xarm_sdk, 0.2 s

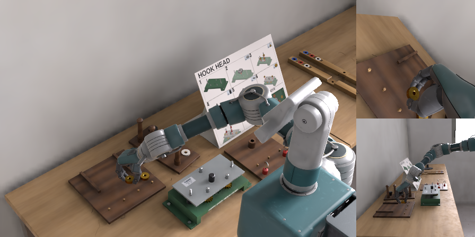R 634 45 56, 0 0 -100, 94 34 0, 23, tips 16 27 124, 24 64 125, 7 64 125, -10 40 61, -21 39 55. Base. Camera -320 701 1300, 56 -51 -65, -66 -75 2
arm.set_servo_cartesian([633.9, 45.0, 56.0, 179.9, 0.1, 110.1])
arm.set_gripper_position(200)
arm.move_thumb(15.7, 26.6, 124.2)
arm.move_index(23.7, 64.3, 124.7)
arm.move_middle(6.8, 64.1, 125.5)
arm.move_ring(-9.9, 40.1, 61.4)
arm.move_little(-20.7, 39.5, 55.3)
base.move(0.0, 0.0, 0.0)

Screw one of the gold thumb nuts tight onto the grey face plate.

arm.set_servo_cartesian([607.3, 6.0, 80.6, 180.0, 0.0, 110.1])
arm.set_gripper_position(68)
arm.move_thumb(15.7, 38.1, 121.7)
arm.move_index(23.2, 61.1, 123.9)
arm.move_middle(5.8, 56.6, 123.0)
arm.move_ring(-10.0, 40.2, 59.7)
arm.move_little(-20.8, 39.4, 54.0)
base.move(0.0, -0.2, 0.0)
